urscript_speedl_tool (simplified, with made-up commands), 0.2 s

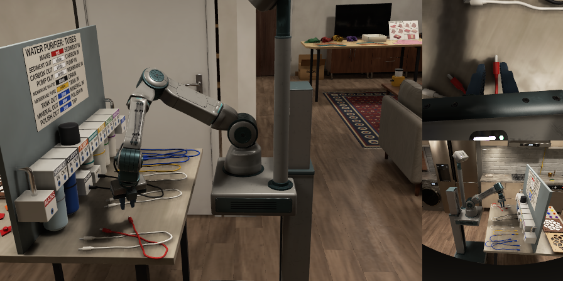R -317 696 1331, -20 90 39, 90 1 44, 24. Base. Camera 768, -1 33 94, 100 4 0

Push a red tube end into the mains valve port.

speedl(in_tool([-0.105, 0.024, -0.002, -0.10, 0.01, 0.21]), a=5)
rq_move(200)
set_base([0.000, 0.000, 0.00])
